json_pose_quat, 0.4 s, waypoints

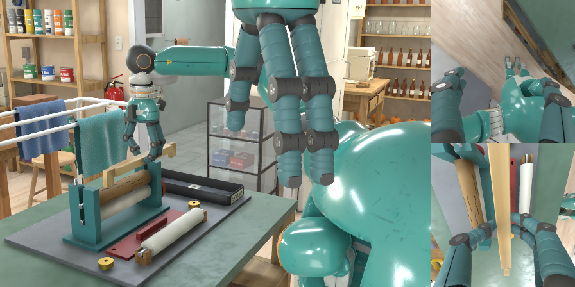R 329 -553 1084, 0 -1 -100, -71 70 -1, 17, tips 0 -17 144, 12 18 146, -12 18 146. L 316 196 1326, 0 0 -100, 0 -100 0, 126, tips 0 75 145, 12 -74 147, -12 -74 147. Base. Camera 449 521 1416, -26 -93 -27, -96 27 1
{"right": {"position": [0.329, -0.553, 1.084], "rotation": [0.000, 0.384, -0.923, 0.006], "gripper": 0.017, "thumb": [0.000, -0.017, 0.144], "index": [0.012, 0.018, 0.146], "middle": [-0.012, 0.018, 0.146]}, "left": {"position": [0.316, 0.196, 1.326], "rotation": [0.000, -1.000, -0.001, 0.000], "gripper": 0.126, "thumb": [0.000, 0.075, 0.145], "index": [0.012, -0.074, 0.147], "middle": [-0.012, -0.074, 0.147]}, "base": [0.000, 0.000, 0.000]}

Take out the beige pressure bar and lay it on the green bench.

{"right": {"position": [0.257, -0.462, 0.996], "rotation": [-0.001, 0.384, -0.923, 0.001], "gripper": 0.002, "thumb": [0.000, 0.014, 0.127], "index": [0.012, -0.008, 0.135], "middle": [-0.012, -0.007, 0.135]}, "left": {"position": [0.316, 0.195, 1.325]}}
